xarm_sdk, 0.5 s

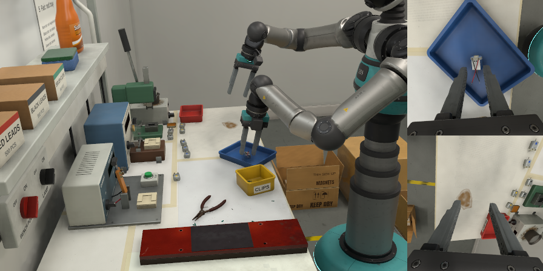R 422 -274 916, 30 -7 -95, 95 12 29, 50. L 422 -31 794, 18 -10 -98, -98 -6 -17, 28. Camera 600 1230 1411, -3 -92 -40, -100 5 -5
right.set_servo_cartesian([421.9, -274.4, 916.4, 162.9, 6.1, 95.5])
right.set_gripper_position(535)
left.set_servo_cartesian([421.5, -30.5, 793.7, -170.2, -6.3, -87.4])
left.set_gripper_position(299)

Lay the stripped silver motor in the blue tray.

right.set_servo_cartesian([421.9, -274.3, 916.4, 162.9, 6.1, 95.5])
left.set_servo_cartesian([385.5, -12.3, 882.9, -167.5, -7.5, -87.8])
left.set_gripper_position(533)
